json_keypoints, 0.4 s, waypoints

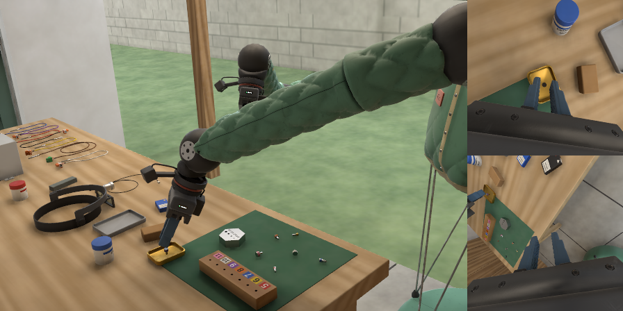R 732 126 144, 20 44 -87, -1 -89 -46, 24. L 909 451 45, 45 3 -89, 7 -100 0, 18. Camera 733 1359 568, 2 -93 -36, -100 0 -7
{"right": {"points": [709.0, 72.7, 249.3, 732.6, 145.4, 154.3, 732.2, 106.7, 134.5]}, "left": {"points": [855.5, 447.1, 152.6, 910.4, 431.3, 45.4, 907.8, 469.7, 45.3]}}

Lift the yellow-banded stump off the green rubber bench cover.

{"right": {"points": [680.4, 211.6, 225.0, 692.6, 263.0, 115.1, 695.4, 220.9, 104.3]}, "left": {"points": [727.5, 513.1, 185.3, 792.9, 476.4, 89.6, 785.9, 512.6, 78.7]}}
